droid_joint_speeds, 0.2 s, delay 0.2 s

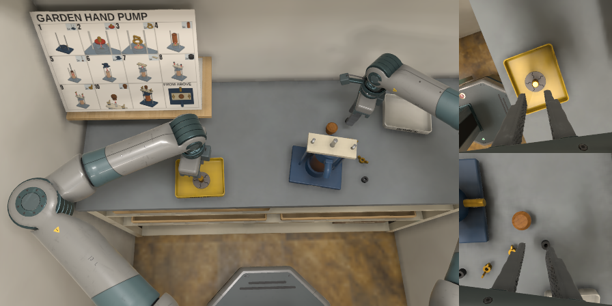R joints 99 32 -112 77 -78 76 -27, 715 -250 881, -1 0 -100, 93 -38 -1, 37. L joints 97 51 -95 118 94 -88 -33, 530 253 936, 0 0 -100, 98 -18 0, 32. Torso joints 653. Base. Camera 208 165 1916, 35 -1 -94, -2 -100 0

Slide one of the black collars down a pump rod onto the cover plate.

[-0.03, 0.00, 0.01, -0.04, 0.00, -0.01, -0.02, 0.74, 0.00, 0.00, 0.00, 0.00, 0.00, 0.00, 0.00, 0.75, 0.000, 0.000, 0.000, 0.00]
